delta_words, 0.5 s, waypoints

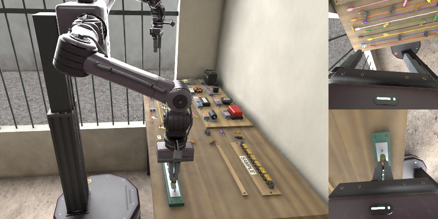R 44 539 616, 0 100 0, -99 0 -11, 5. L -34 306 1482, 0 100 0, -17 0 -99, 110. Base. Camera 596, 1 44 90, 100 -2 0

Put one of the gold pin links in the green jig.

R right 1 down 19 tipaway 7 tipleft 1 close 4 L right 0 tipaway 0 B500500500
